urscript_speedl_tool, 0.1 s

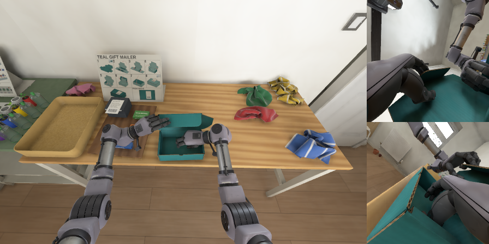R 3 685 372, -42 89 17, -91 -42 -3, 40, tips 16 21 120, 23 76 125, 5 77 126, -11 40 66, -27 37 60. L -86 535 415, 84 12 53, -38 82 42, 43, tips 13 -21 124, 23 -80 125, 5 -78 125, -11 -40 66, -27 -38 59. Base. Head 0 52. Camera 1529, 0 79 62, 100 0 0

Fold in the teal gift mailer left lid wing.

speedl(in_tool([0.000, 0.000, 0.000, 0.00, 0.00, 0.00]), a=5) # right
rq_move(119) # right
set_thumb([0.000, 0.000, 0.000]) # right
set_index([0.000, 0.000, 0.000]) # right
set_middle([0.000, 0.000, 0.000]) # right
set_ring([0.000, 0.000, 0.000]) # right
set_little([0.000, 0.000, 0.000]) # right
speedl(in_tool([-0.013, 0.078, 0.064, -0.36, -0.27, -0.26]), a=5) # left
rq_move(128) # left
set_thumb([0.000, 0.012, 0.004]) # left
set_index([-0.009, 0.012, 0.003]) # left
set_middle([0.000, 0.000, 0.000]) # left
set_ring([0.000, 0.000, 0.000]) # left
set_little([0.000, 0.000, 0.000]) # left
set_base([0.000, 0.000, 0.00])
set_head([0.00, 0.00])
